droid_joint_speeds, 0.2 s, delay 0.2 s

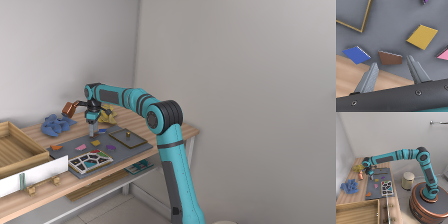R joints -9 24 80 0 76 -44, 877 125 49, 0 0 -100, -80 60 0, 60. Base. Camera -672 705 916, 76 -51 -40, -51 -85 11

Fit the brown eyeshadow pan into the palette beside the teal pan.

[0.00, 0.01, 0.04, 0.00, -0.05, 0.02, 0.46, 0.000, 0.000, 0.00]
